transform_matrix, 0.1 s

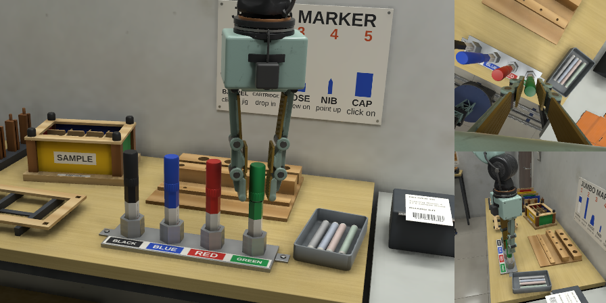R 751 -416 128, 0 0 -100, 33 -94 0, 33. Camera -163 -594 508, 92 23 -33, 25 -97 2
matrix: 0.944 0.329 0.001 0.751 0.329 -0.944 0.004 -0.416 0.002 -0.003 -1.000 0.128; gripper: 0.033

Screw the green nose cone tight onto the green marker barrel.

matrix: 0.772 0.635 0.000 0.751 0.635 -0.772 0.004 -0.416 0.002 -0.003 -1.000 0.128
